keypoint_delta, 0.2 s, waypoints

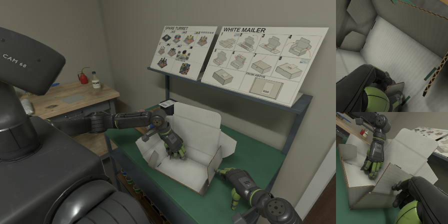R 202 534 404, -15 86 48, -25 -50 83, 96, tips 16 -25 118, 22 104 125, 4 67 126, -12 70 122, -16 27 75. L 10 588 644, -5 89 45, -74 -34 59, 19, tips 29 -47 120, 24 -59 122, 4 -104 125, -12 -107 122, -25 -82 110. Base. Camera 1501, -1 48 88, 100 1 0

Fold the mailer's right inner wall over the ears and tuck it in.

R460497498503498511533497507t500499500i501506498m500500500r500501500l500501497 L501514503502503493480494512t492475486i497517492m503490499r500500500l497498499 B500500500
